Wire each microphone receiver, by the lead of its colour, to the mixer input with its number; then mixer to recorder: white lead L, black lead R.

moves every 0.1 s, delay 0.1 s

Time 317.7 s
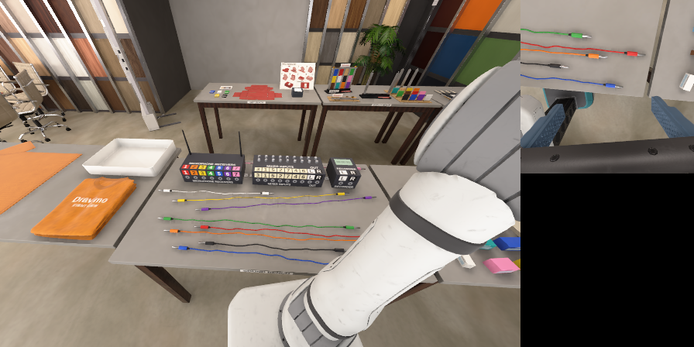C543 R626600328501600500599499513110e551517280

hold
B497500504
B491500516
B482499533
R500500499 B474499552
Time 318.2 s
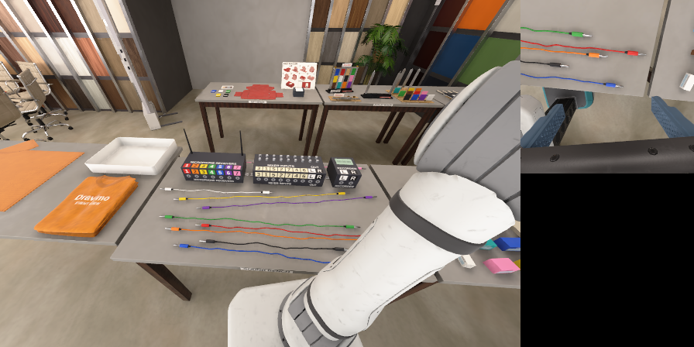C543 R626600328501600500599499513110e551517280

R499500500 B467499569
B461498583
B458497595
R500500500 B457497601
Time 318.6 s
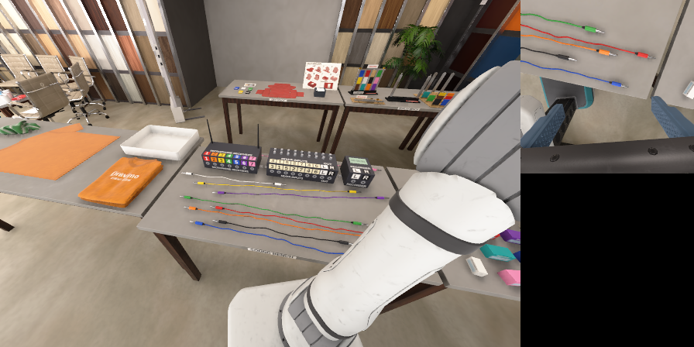C543 R626600328501600500599499513110e551517280

B459496603
B462494599
B468494586
R501500499 B477494568
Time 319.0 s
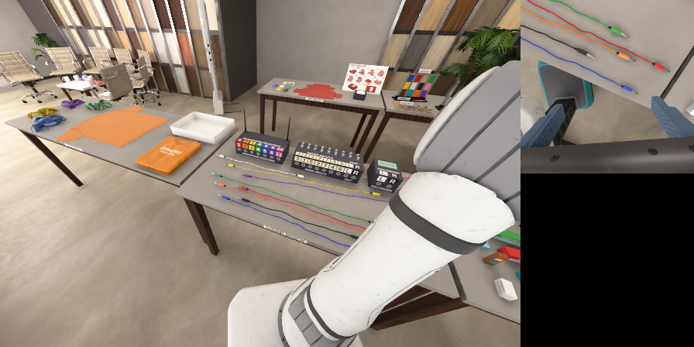C543 R626600329500600500599499513110e552517282

B485492543
R503500499 B494489517
B503489511
B509489521
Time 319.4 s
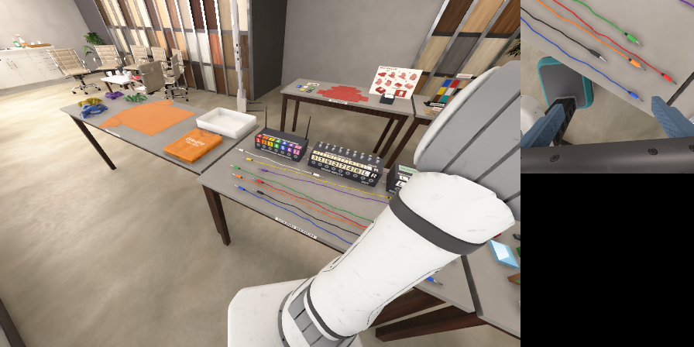C543 R626600328500600501599499513110e551517280

B515490538
B520491560
B525492584
R498500502 B530493603
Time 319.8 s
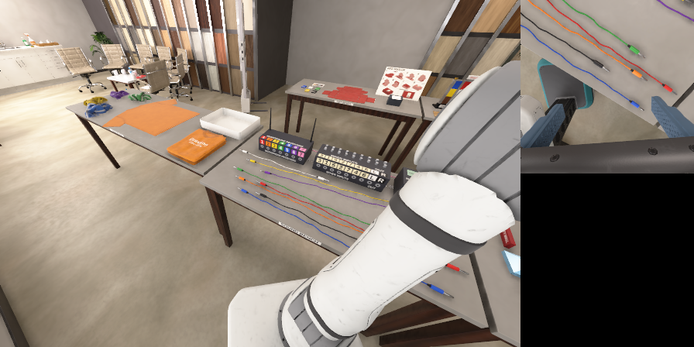C543 R626600328501600500599499513110e551517280

B534495618
R499500502500499500500 B536496629
B536497635
B536499638
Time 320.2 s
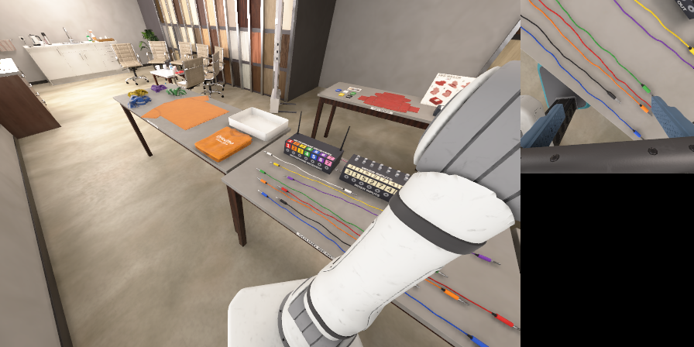C543 R626600328501600500599499514110e552517277

B537502636
B534502626
R501501499 B530501617
B528505598
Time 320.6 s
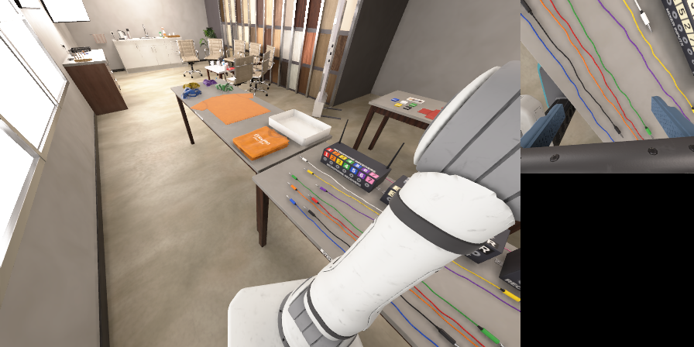C543 R626600329501600500599499514110e552517277

B522506574
R499499499 B514503555
B507506531
R500499498500501500500 B503508510
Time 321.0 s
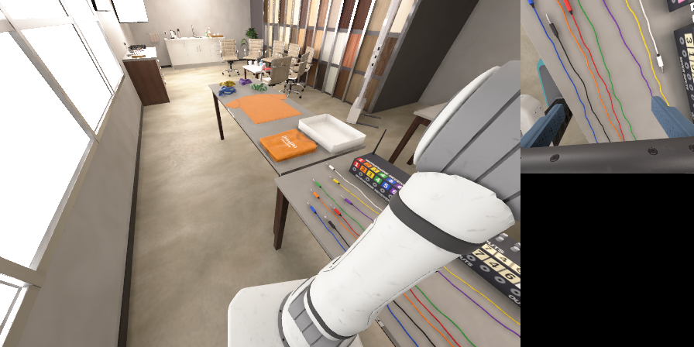C543 R626600328500600500599500514110e550517279

R499499499 B501508498
B501508485
B501508470
B501508454
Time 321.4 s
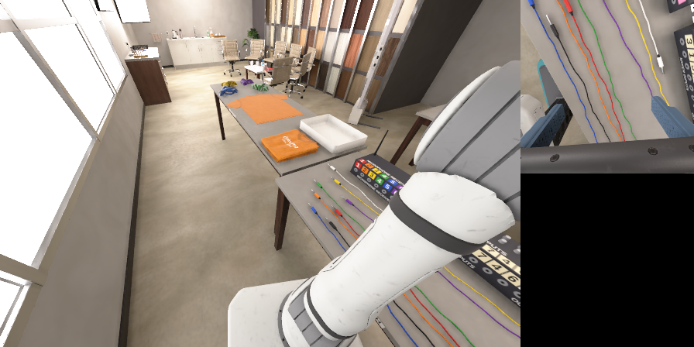C543 R626600328501600500599499513110e551517280

R501500500 B501508439
B501508427
R501500499 B500508416
B500508407
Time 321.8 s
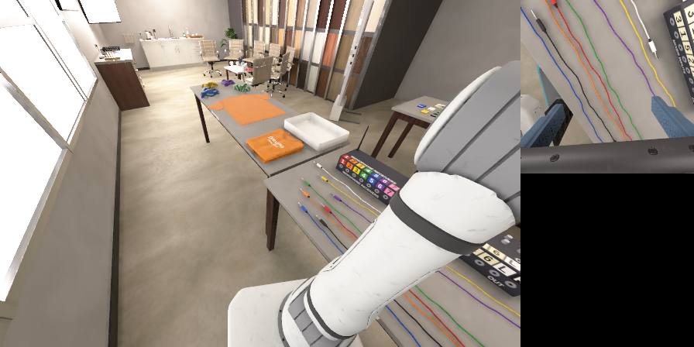C543 R626600328501600500599499513110e551517280

B500507398
B500506391
R501501500500501500500 B500507384
B500506380
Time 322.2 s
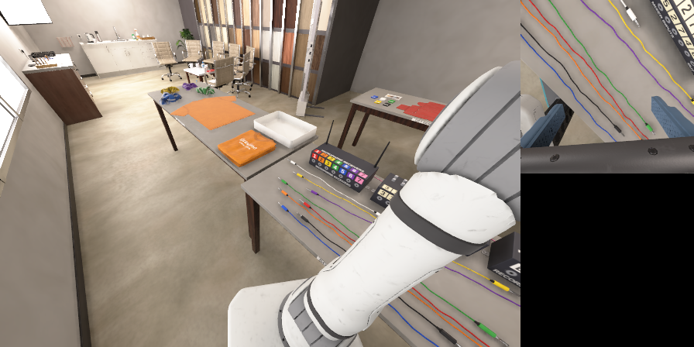C543 R627600327500600500599500513110e551517280

B501505379
B501506377
B501507376
B503504381
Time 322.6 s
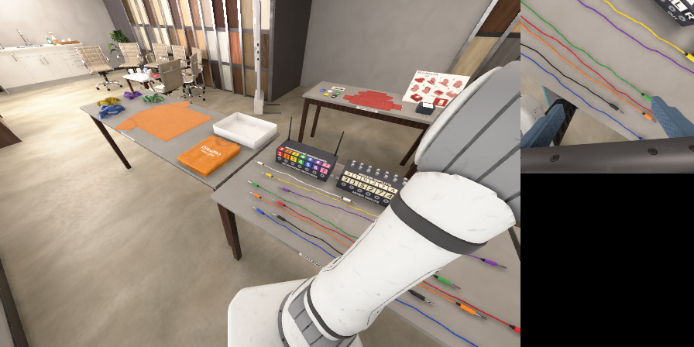C543 R627600327500600500599500512110e551517280

B504504384
B501508392
B503505401
B505502410
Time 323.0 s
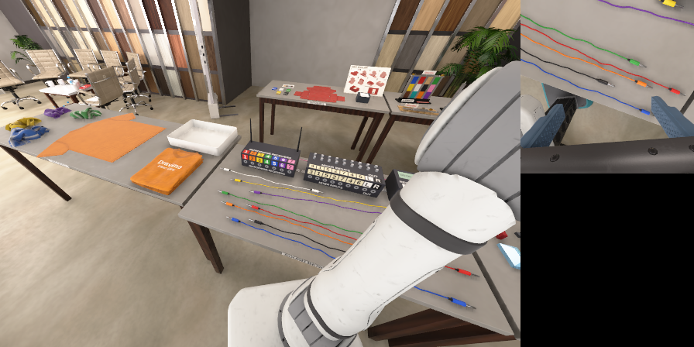C542 R627599328501600501599499512110e552517281

R504504506 B503506419
B503507428
B504504439
B504505447
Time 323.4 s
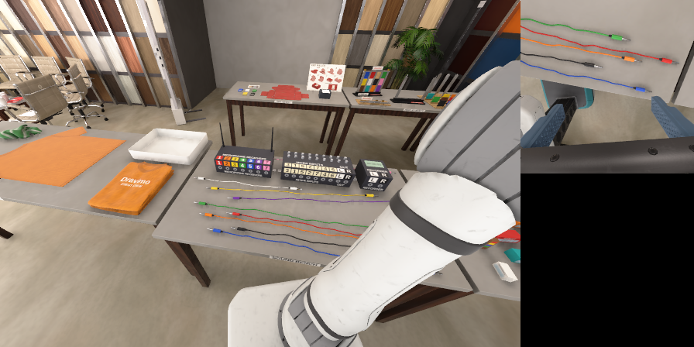C542 R627599328501600501599499512110e552517281

R500501501500499500500 B503507456
B503506467
hold
R501501502
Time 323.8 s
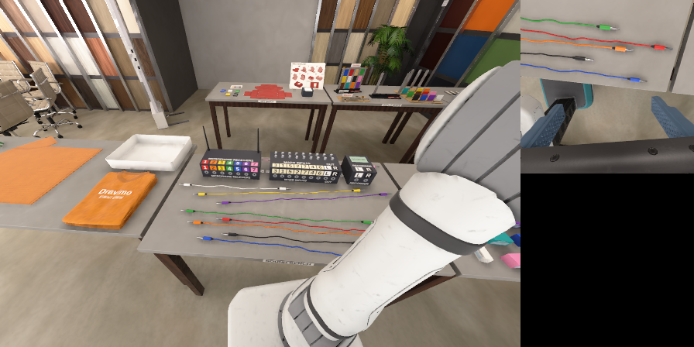C543 R626600328501600501599499513110e551517279

hold
R499499500
hold
hold
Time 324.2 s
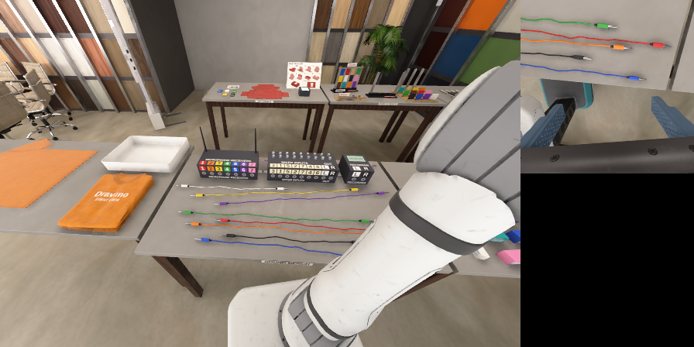C543 R626600328501600501599499513110e551517279

hold
hold
hold
hold
hold
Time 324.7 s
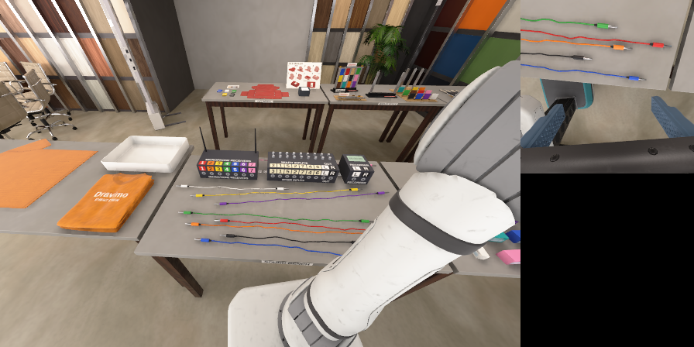C543 R626600328501600500599499513110e551517279

R500502500 B500500500
R500508500e500508500
R500516500e500517500
R500523500e500522500
